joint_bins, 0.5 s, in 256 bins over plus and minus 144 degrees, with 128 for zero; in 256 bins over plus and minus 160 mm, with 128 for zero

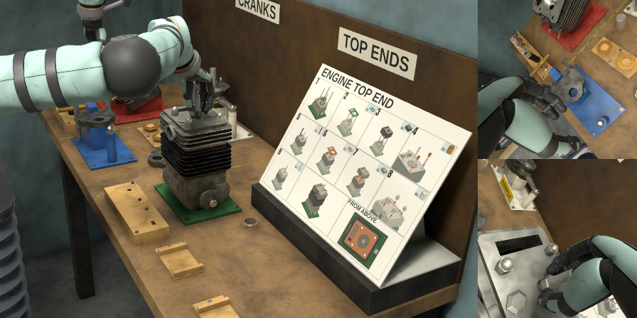R joints 97 52 -82 95 90 -66 65, 580 -72 1009, -1 -2 -100, 90 43 -1, 23, tips 11 21 104, 20 56 105, 5 56 104. L joints 119 73 -104 112 -107 104 -67, 455 230 1047, -1 -42 -91, 0 -91 42, 32, tips 13 -16 105, 20 -61 105, 5 -62 105. Torso joints 240. Base. Camera 95 -1165 1477, 42 79 -44, 89 -46 2

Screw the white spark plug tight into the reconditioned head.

120 119 144 103 168 110 52 37 129 134 128 128 122 128 128 122 129 128 128 128 128 128 128 128 103 128 128 128 128 128 128 128 128 128 128 128 128 128
